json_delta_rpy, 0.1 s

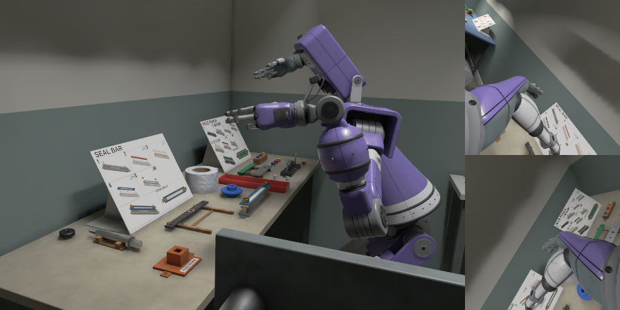R 412 -221 537, 82 51 -25, 42 -84 -34, 96, tips 15 -12 123, 24 105 124, 6 106 125, -10 40 66. L 422 371 416, 66 -72 -23, -74 -68 2, 96, tips 15 12 123, 24 -105 124, 6 -106 125, -10 -40 66. Base. Camera 345 1368 533, 11 -97 -22, -99 -12 2

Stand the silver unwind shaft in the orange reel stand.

{"base": {"forward": 10.6, "left": 17.0, "turn_left": -0.5}}
